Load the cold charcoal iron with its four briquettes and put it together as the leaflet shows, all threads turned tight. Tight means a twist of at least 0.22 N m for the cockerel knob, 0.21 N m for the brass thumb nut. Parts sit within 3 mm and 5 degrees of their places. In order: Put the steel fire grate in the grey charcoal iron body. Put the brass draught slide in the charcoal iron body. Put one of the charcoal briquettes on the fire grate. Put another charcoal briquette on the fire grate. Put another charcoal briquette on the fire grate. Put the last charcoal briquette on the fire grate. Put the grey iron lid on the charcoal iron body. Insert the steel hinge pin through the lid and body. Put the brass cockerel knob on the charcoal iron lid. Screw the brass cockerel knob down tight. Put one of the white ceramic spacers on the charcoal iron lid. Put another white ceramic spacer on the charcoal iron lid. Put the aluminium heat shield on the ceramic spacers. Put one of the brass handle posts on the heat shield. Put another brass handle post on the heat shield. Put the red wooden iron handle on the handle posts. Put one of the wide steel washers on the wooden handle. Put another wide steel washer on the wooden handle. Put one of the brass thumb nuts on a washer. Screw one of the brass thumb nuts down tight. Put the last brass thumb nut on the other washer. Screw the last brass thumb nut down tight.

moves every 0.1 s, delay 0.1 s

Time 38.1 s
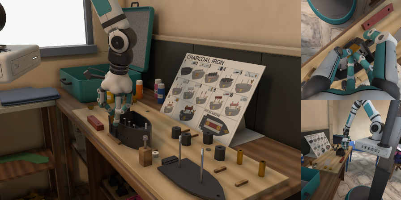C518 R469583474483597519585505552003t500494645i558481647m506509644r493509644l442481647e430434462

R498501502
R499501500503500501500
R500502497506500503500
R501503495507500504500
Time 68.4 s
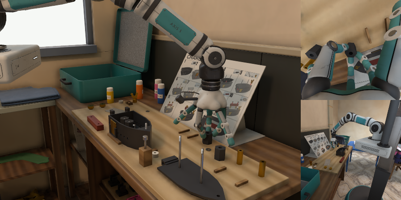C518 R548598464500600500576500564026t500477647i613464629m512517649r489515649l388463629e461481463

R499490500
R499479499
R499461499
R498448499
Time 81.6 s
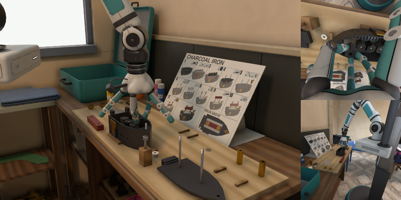C518 R491584463502600506526494596026t500477646i613464629m511516649r488517650l388463629e434437461

R499510500
R500506499
R500503499
hold
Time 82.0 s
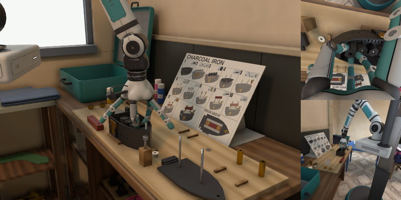C518 R491589463502600506526494596026t500477646i613464629m511516649r488517650l388463629e436439461

hold
Rt500500501m498496499r502497499
Rm499499499r501499499
Rt500500499m500501500r500501500
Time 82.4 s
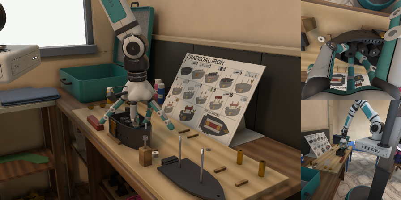C518 R491589463502600506526494596027t500476647i613464629m511516649r488517650l388463629e437439461

Rt500501499r499501500
Rt500500499m501501500r499501500
Rt500499500m501501500r499501500
Rt500497500m502503500r498502500
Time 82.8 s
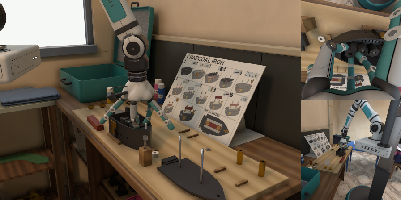C518 R491589463502600506526494596029t500476646i613464629m512517649r487519650l388463629e437439461

Rt500494500m504505499r496504499
Rm505506499r496505498
Rt500493501m504504499r498503498
R499499499t500493501r499501498
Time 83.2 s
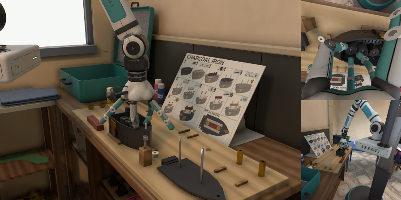C518 R491589463502600506526494596038t500473645i613464629m515522648r484522648l388463629e437439461

Rt500493502m500500499
R499498498t500496502r500500499
R499491498t500501502
R499483498t500501500i499500501m498497499r502497499
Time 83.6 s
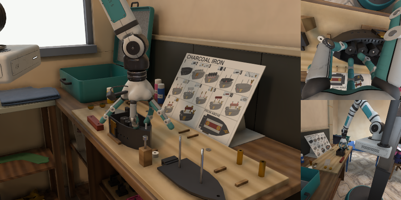C518 R491589463502600506526494596040t500471645i613464629m516522647r484522647l388463629e436439461

R499480499t500508497i495501504m495493497r505493497l504501504
R499481499t500513493i494502505m492489494r508489494l506502505
R499489499t500499501i501500499m502502501r498502501l499500499
Rt500495504r496506503
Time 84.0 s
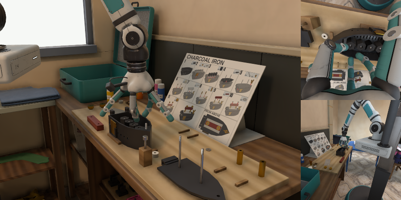C518 R491580463503600506526494596021t500480642i609465633m510515643r489514643l392465633e431434461

Rt500493504
R499499500t500498501
hold
hold
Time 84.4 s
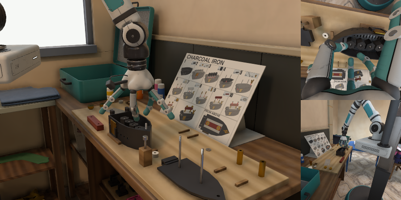C518 R491580463502600506526494596037t500473647i612464629m516521646r485521646l387464629e431434461

R500492498501501500500t500497500m502503500r498503500
R503485493501502500500t500493500m504506500r496506500
R511482480500507501500t500490500m506508500r494508500
R519483466499513501500t500489500m507509500r493509500
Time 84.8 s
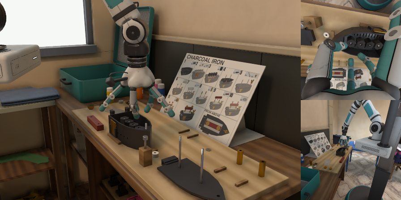C518 R492576461502600506529493596047t500468646i612464629m518525647r482525646l387464629e429433460

R526486456499518501500t500489500m507510500r493509500
R528490451499521502500t500489500m507510500r493510500
R529493450498523502500t500489500m507510500r493510500
R529495450498524501500t500489500m507509500r493510500
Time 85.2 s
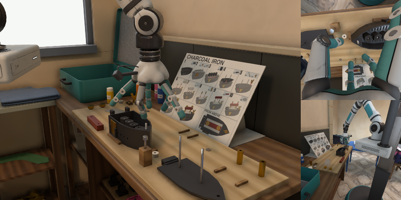C518 R504571441501600505555496583075t500454647i612464629m527537647r474536646l387464629e433437451

R529497450498525501500t500489500m507509500r493509500
R529500450498524501500t500489500m507509500r493509500
R529504451498520500500t500489500m507510500r493509500
R527510454498517500500t500489500m507510500r493510500
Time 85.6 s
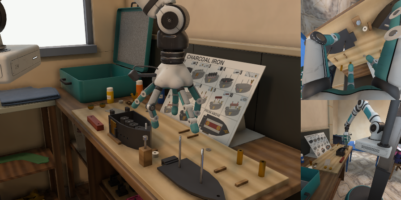C518 R517570419500600502581499558103t500440647i612464629m535547647r465547647l387464629e441448441

R517524469498511500500t500489500m507510500r493510500
R507537486499505499500t500489500m506509500r493510500
R501533497t500488500m506509500r494509500
R499521500t500490500m506509500r494509500
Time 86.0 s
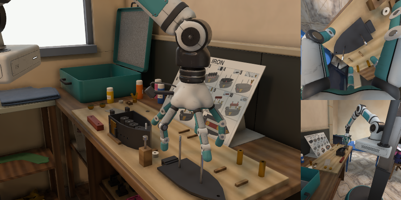C518 R524581408499600501589500546128t500427647i612464629m542558647r458558647l387464629e447458437

R499509501t500492500m505507500r495507500
Rt500495500
Rt500498500
hold
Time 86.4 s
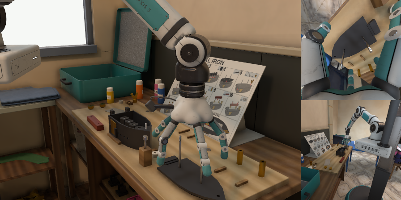C518 R524587408500600500589500546152t500415647i612464629m549568647r451568647l387464629e448461436

Rt500501500
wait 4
R498498501
hold
R499499501
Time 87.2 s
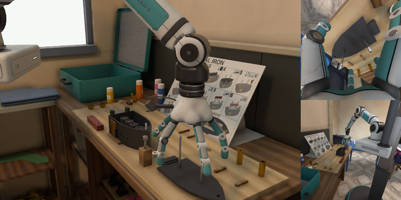C518 R524586408500600500589499546152t500416647i612464629m549568647r451568647l387464629e448461436

hold
hold
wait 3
R499506500
R499514500
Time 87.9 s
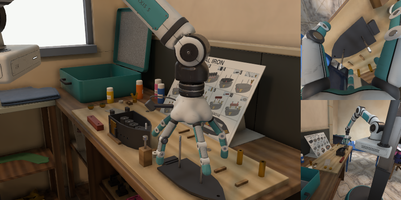C518 R524587408500600500589499546152t500416647i612464629m549568647r451568647l387464629e449462436

R499521500
R499526500
R499526500
R499522500
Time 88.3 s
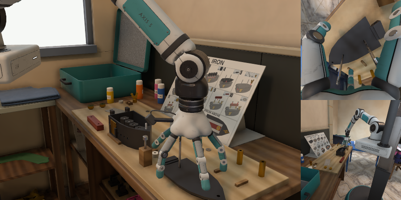C518 R524598408500600500589500546152t500416647i612464629m549568647r451568647l387464629e452469435

R499516500
R499510500
R499504501
hold
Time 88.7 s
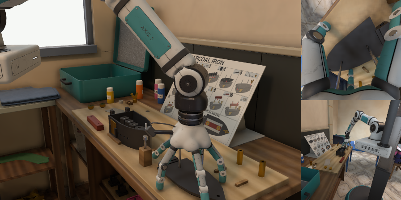C518 R524604408500600500589500546152t500416647i612464629m549568647r451568647l387464629e453472434

hold
R499499500
Rt500502500m500499500r501499500
Rt500505500m498497500r503496500
hold
Rt500503500m498497500r502497500
Rt500502500m498497500r502497500
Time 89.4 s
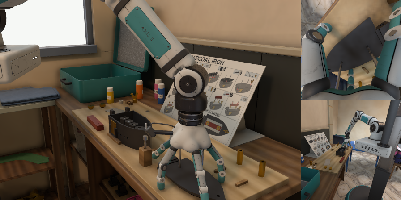C518 R524604408500600500589500546142t500421647i612464629m547564647r454564647l387464629e453472434

Rt500502500r502497500
Rt500503500m498497500r502497500
Rt500503500r502497500
Rt500503500m498497500r502497500
Rt500503500m501501500r502497500
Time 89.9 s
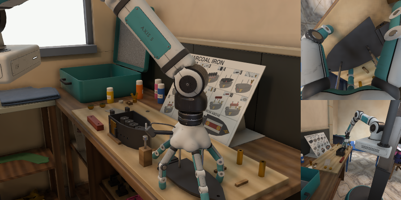C518 R524604408500600500589499546135t500425647i612464629m545561647r456561647l387464629e453472434

Rt500503500r499501500
Rt500503500r499501500
Rt500503500
Rt500503500m501501500
hold
Rt500502500
Rm500501500
hold
